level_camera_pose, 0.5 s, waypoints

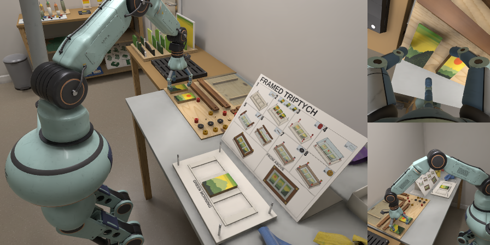R -35 617 1190, 0 100 -1, 38 -1 -92, 95, tips 0 -56 147, 48 27 146, -48 27 146. Base. Camera 1478, 0 59 81, 100 1 0
R491654547500600499538499408095t500500500i500500500m500500500 B500500500

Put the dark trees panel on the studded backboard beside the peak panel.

R491657551500600500538500408095
